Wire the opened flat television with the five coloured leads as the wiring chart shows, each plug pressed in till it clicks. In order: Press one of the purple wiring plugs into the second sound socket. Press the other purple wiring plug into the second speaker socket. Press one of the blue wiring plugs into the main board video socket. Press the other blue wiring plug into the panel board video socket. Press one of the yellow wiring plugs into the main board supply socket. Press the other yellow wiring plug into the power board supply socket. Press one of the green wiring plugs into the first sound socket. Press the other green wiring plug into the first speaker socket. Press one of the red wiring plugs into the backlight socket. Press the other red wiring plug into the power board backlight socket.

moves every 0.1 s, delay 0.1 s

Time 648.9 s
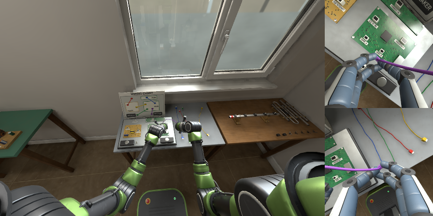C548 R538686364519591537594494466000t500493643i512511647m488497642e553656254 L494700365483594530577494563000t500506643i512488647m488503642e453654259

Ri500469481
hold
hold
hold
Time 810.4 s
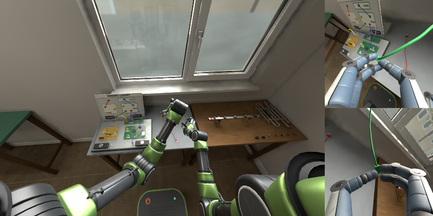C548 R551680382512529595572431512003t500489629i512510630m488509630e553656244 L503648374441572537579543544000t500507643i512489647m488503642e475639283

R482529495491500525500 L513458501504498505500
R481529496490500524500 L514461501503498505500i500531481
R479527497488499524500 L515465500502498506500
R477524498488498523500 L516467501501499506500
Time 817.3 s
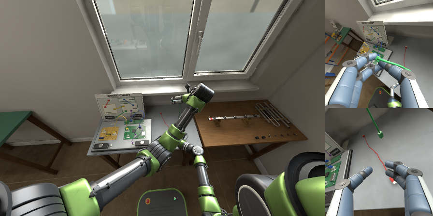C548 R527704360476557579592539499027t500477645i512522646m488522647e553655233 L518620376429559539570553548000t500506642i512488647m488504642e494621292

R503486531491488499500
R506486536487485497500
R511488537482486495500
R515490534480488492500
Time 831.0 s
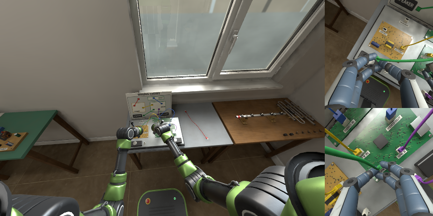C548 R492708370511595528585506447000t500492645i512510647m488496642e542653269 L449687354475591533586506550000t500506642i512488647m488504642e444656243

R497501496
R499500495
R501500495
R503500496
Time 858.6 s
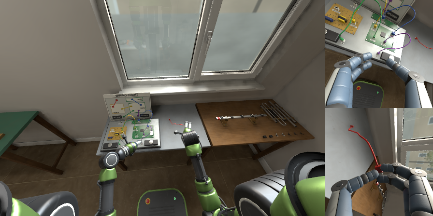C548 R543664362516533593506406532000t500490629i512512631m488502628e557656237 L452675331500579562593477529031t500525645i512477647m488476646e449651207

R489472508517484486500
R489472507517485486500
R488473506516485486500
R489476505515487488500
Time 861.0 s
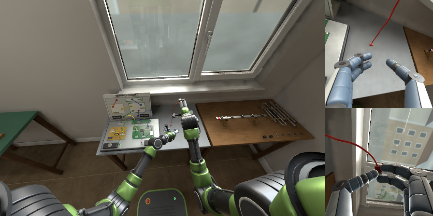C548 R533629387492500600475403498000t500490629i512512631m488502628e551656258 L519690363525563573595468496032t500525645i512476647m488476646e447656247

R500475499 L499543501501499501500
R500482499 L497528500
hold
L498505499500499500500
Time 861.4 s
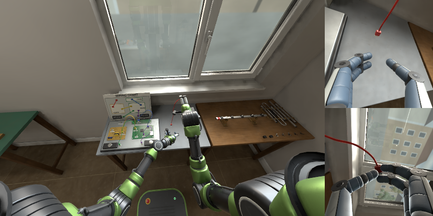C548 R533622387492500600475403498000t500490629i512512631m488502628e550655263 L520704364524562574595468496032t500525645i512476647m488476646e449656249

L499501499
hold
hold
hold
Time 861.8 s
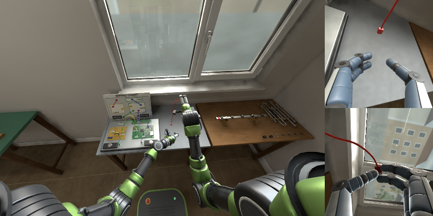C548 R533621387492500600475403498000t500490629i512512631m488502628e550655263 L520704364524562574595468497032t500525645i512476647m488476646e449656249

hold
R499499498
hold
hold
R499499499 L501502499496499502500
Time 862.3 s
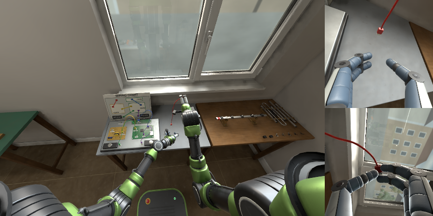C548 R533621387492500600475403498000t500490629i512512631m488502628e550655263 L520704364523563574595468497032t500525645i512476647m488476646e449656249

R499499499 L502505500492496504500
L502507502488492505500
L500508505485488506500
L499505509485483505500
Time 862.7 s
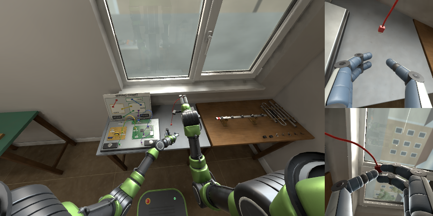C548 R533621387492500600475403498000t500490629i512512631m488502628e550655263 L520706364519568571596471502032t500525645i512476647m488476646e450655251

L497500514486480503500
L498495518487477501500
L500489522489476499500
L504483528490476497500
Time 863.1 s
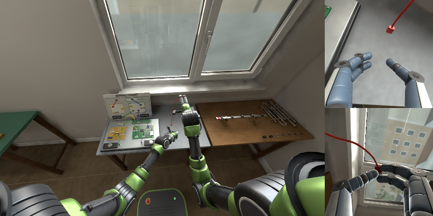C548 R533621387492500600475403498000t500490629i512512631m488502628e550655263 L519707368504579562594477524032t500525645i512476647m488476646e455654257

L508478534490477496500
L509478538488481496500
L507481538485487498500
L502490529484493499500
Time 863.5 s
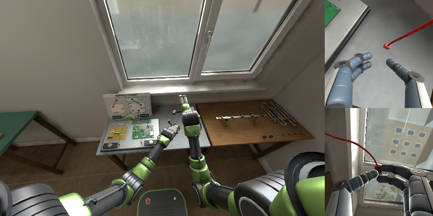C548 R533621387492500600475403498000t500490629i512512631m488502628e550655263 L521702378493585552585478548032t500525645i512476647m488476646e463650268

L497497519484497499500
L494501510486500498500
L495501506489502497500
L496500503493502498500
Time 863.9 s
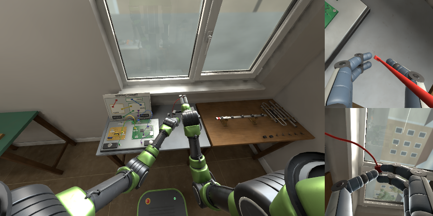C548 R533621387492500600475403498000t500490629i512512631m488502628e550655262 L520701385491593534582487556032t500525645i512476647m488476646e468643282

hold
hold
hold
hold
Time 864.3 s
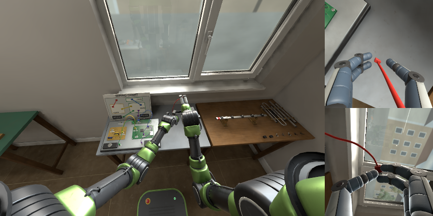C548 R533621387492500600475403498000t500490629i512512631m488502628e550655262 L520701386493595530582488556032t500525645i512476647m488476646e468642283

hold
hold
L499499499
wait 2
L499500496499498500500t500496500i500505500m500504500
L500500494498496500500
Lt500496500m500504500
L500499496t500497499i500502499
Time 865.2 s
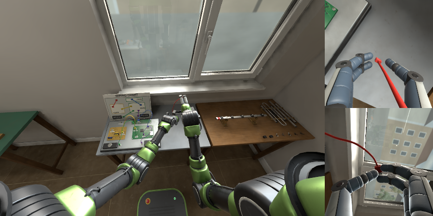C548 R533621387492500600475403498000t500490629i512512631m488502628e550655262 L520701385493595529581489557026t500522645i512480647m488479646e468642283

Lt500491497i500507498m500507498
L500499498t500498500i500502500m500501500
Lt500494499i500506499m500505499
Lt500504502i500497501m500498501
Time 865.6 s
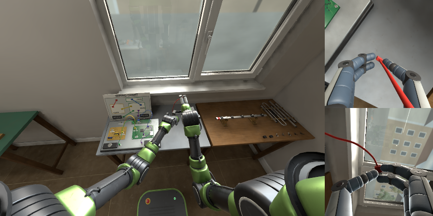C548 R533621387492500600475403498000t500490629i512512631m488502628e550655262 L520701384492596528580489559015t500516644i512485646m488484645e468642283

Lt500500502i500502501m500502501
L500498499t500498501i500503501m500503501
L500497499500501500500
Lt500495500i500505500m500505500
L500498499t500500501i500501500m500505500
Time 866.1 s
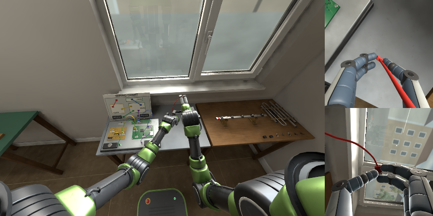C548 R533621387492500600475403498000t500490629i512512631m488502628e550655262 L520701384492596528580490559011t500515645i512487647m488486647e468642283

Lt500501500m500505500
Lm500505500
Lm500505500
Lt500493497i500506498m500504498
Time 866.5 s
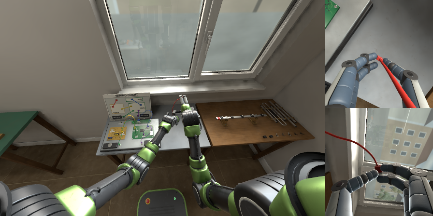C548 R533621387492500600475403498000t500490629i512512631m488502628e550655262 L520701384492596528581490558008t500515646i512487647m488492647e468642283

Lt500481492i500515494m500511494
Lt500472484i500523488m500518489
Lt500473484i500527486m500518490
Li500529484m500513492
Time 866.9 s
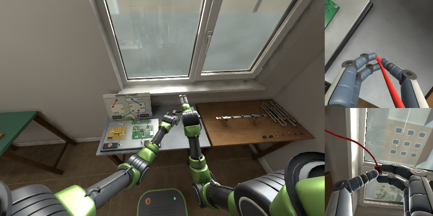C548 R533621387492500600475403498000t500490629i512512631m488502628e550655262 L520701384492596528581490558000t500508643i512486647m488502642e468642283

Lt500478488i500530484
Lm500511494
hold
hold
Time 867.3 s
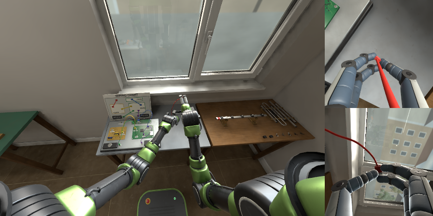C548 R533621387492500600475403498000t500490629i512512631m488502628e550655262 L520701384492596528581490558000t500508643i512486647m488504641e468642283

R500501499 L499498499
R504510498 L494490497
R509520497 L488482494500501501500i500531483m500511493
R516526496500501502500 L479480491501505505500
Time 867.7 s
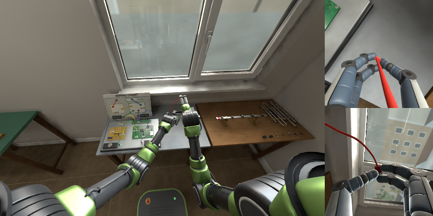C548 R534624386492500600475403498000t500490629i512512631m488502628e550655261 L519699384492596528581490558000t500508643i512487647m488504641e467643282

R521525495500502504500 L473483488502510510500
R524522495499502506500 L469488487502514514500
R524518495499503508500 L469490487503516516500
R522517495499503509500 L470490487503517517500
